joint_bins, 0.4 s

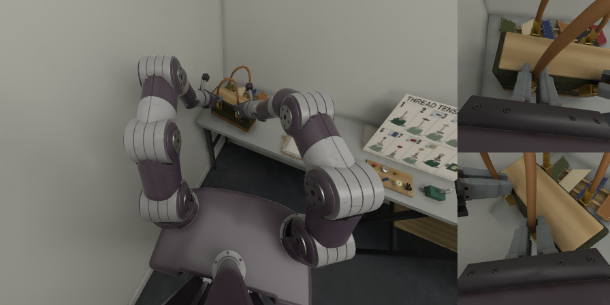R joints -24 28 46 70 135 19 33, 577 100 180, 59 52 -62, 66 -75 0, 15. L joints 13 37 29 87 122 34 30, 622 209 171, 74 -32 -60, -40 -92 0, 14. Torso joints 742. Base. Camera 0 13 799, 46 10 -88, 22 -98 0

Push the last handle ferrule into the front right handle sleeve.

128 130 134 123 135 130 121 0 127 123 126 132 124 126 133 0 128 128 128 128
